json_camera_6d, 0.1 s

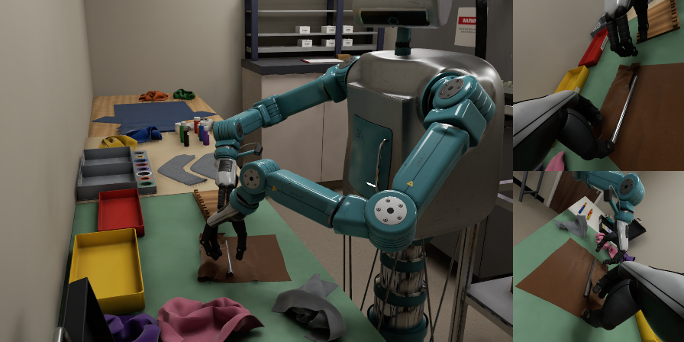R -75 106 1340, -1 97 26, -11 26 -96, 34, tips 15 23 124, 21 71 125, 4 71 125. L -65 189 1159, 8 96 27, 92 3 -39, 38, tips 15 -20 124, 21 -73 125, 4 -74 125. Base. Camera 589, 0 -95 -31
{"right": {"position": [-0.075, 0.106, 1.340], "rotation": [0.994, 0.033, -0.103, -0.108, 0.256, -0.961], "gripper": 0.034, "thumb": [0.015, 0.023, 0.124], "index": [0.021, 0.071, 0.125], "middle": [0.004, 0.071, 0.125]}, "left": {"position": [-0.065, 0.189, 1.159], "rotation": [0.385, -0.286, 0.878, 0.919, 0.032, -0.392], "gripper": 0.038, "thumb": [0.015, -0.020, 0.124], "index": [0.021, -0.073, 0.125], "middle": [0.004, -0.074, 0.125]}, "base": [0.000, 0.000, 0.000]}

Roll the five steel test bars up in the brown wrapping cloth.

{"right": {"position": [-0.052, 0.100, 1.356], "rotation": [0.999, 0.013, -0.045, -0.047, 0.266, -0.963], "gripper": 0.039, "thumb": [0.015, 0.020, 0.124], "index": [0.021, 0.074, 0.125], "middle": [0.004, 0.074, 0.125]}, "left": {"position": [-0.075, 0.182, 1.181], "rotation": [0.244, -0.298, 0.923, 0.967, 0.005, -0.254], "gripper": 0.044, "thumb": [0.015, -0.018, 0.124], "index": [0.021, -0.076, 0.125], "middle": [0.004, -0.076, 0.125]}, "base": [0.000, 0.000, 0.000]}
